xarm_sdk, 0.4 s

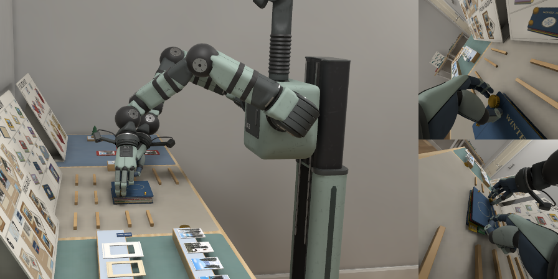R 498 30 15, 12 20 -97, 49 84 23, 0, tips 28 66 79, 24 92 101, 5 34 54, -8 31 49. L 545 196 36, 1 -1 -100, -10 -100 1, 33, tips 13 -17 104, 20 -62 105, 6 -62 105, -9 -34 55. Base. Camera 655 1667 469, -22 -96 -19, -97 22 3
right.set_servo_cartesian([498.2, 29.9, 14.5, 166.7, 0.1, 149.8])
right.set_gripper_position(0)
right.move_thumb(27.8, 66.0, 79.4)
right.move_index(24.4, 92.5, 101.4)
right.move_middle(4.6, 33.5, 53.8)
right.move_ring(-8.4, 31.4, 49.4)
left.set_servo_cartesian([545.0, 195.8, 36.2, 179.5, -0.5, -5.5])
left.set_gripper_position(350)
left.move_thumb(12.7, -16.5, 104.1)
left.move_index(20.1, -62.4, 104.8)
left.move_middle(5.7, -62.3, 105.0)
left.move_ring(-8.7, -33.8, 55.4)
base.move(0.0, 0.0, 0.0)

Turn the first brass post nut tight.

right.set_servo_cartesian([497.7, 27.1, 7.8, 168.1, 0.2, 149.8])
right.move_thumb(27.2, 66.7, 79.6)
right.move_index(22.4, 81.2, 105.4)
right.move_middle(4.6, 33.5, 53.7)
right.move_ring(-8.4, 31.4, 49.3)
left.set_servo_cartesian([545.7, 195.6, 35.4, 179.5, -0.4, -5.9])
left.set_gripper_position(173)
left.move_thumb(12.7, -26.1, 104.1)
left.move_index(20.2, -53.0, 104.9)
left.move_middle(5.7, -52.5, 105.0)
left.move_ring(-8.7, -33.8, 55.5)
base.move(0.1, 0.1, 0.0)
